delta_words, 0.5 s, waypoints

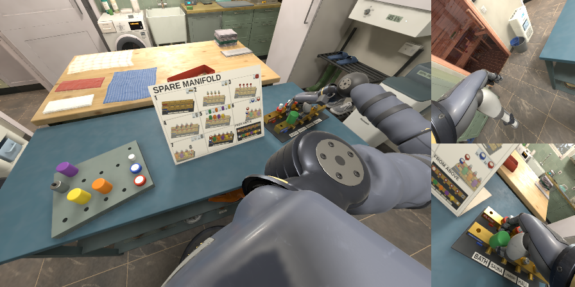R 355 438 498, 0 100 1, -55 -1 83, 29, tips 13 25 124, 24 70 125, 5 69 125, -10 43 56, -22 42 51. L -568 288 -297, 0 100 0, 96 0 -27, 96, tips 15 12 123, 21 -106 124, 4 -106 125, -13 -107 122, -28 -104 102. Base. Head -45 52. Camera 526, 0 79 61, 100 0 0

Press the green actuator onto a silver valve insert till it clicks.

R right 2 down 18 near 2 tipaway 0 close 14t506540482i497478493m500480491r500499500l501499500 L away 1 cw 1 B500500500
